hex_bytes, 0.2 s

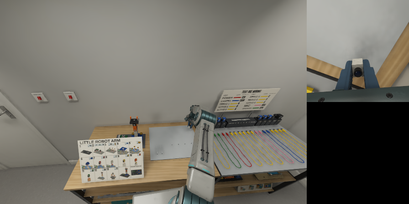R 369 795 709, 0 100 1, -56 -1 83, 18. Base. Camera 857, 0 57 82, 100 0 0

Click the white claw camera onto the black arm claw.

90F86D60D80A803851FFB800800800
